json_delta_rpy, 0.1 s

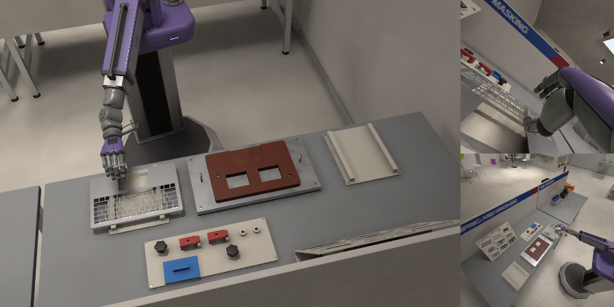R 665 -236 94, 70 -11 -71, 70 -10 71, 49, tips 15 15 122, 21 80 123, 4 78 123, -12 80 119, -27 81 106. Base. Camera 1678 -183 1283, -62 20 -76, 36 93 -4

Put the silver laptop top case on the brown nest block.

{"arm": {"position": {"x": 1.3, "y": -0.2, "z": -10.2}, "grip": 0.34, "thumb": {"thumb_x": 0.1, "thumb_y": 3.9, "thumb_z": 0.0}, "index": {"index_x": 0.0, "index_y": -2.6, "index_z": 0.0}, "middle": {"middle_x": 0.0, "middle_y": -3.3, "middle_z": 0.0}, "ring": {"ring_x": 0.0, "ring_y": -3.7, "ring_z": 0.0}}}
